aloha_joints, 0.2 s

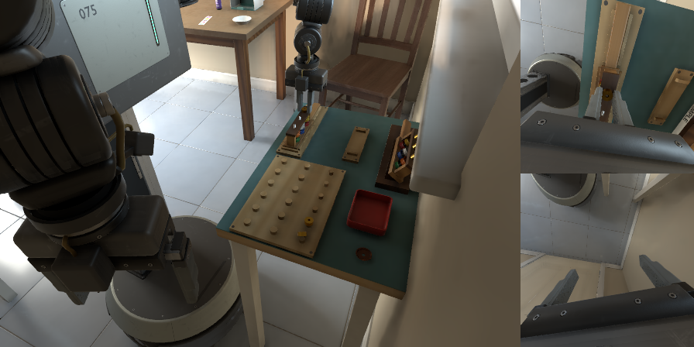R joints 132 46 -126 110 -77 24 -150, 480 -370 272, 0 0 -100, 88 47 0, 110. L joints 103 57 -124 130 -68 -9 71, 375 366 71, 0 0 -100, 100 4 0, 19. Torso joints 689. Camera 696 -455 588, -39 64 -66, 88 48 -5
[1.789, 1.002, -2.157, 2.272, -1.184, -0.161, 1.244, 0.17, 2.300, 0.811, -2.204, 1.927, -1.339, 0.425, -2.617, 1.00, 0.689]

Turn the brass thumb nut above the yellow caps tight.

[1.800, 0.998, -2.170, 2.272, -1.177, -0.159, 0.668, 0.10, 2.301, 0.810, -2.204, 1.926, -1.340, 0.427, -2.618, 1.00, 0.688]
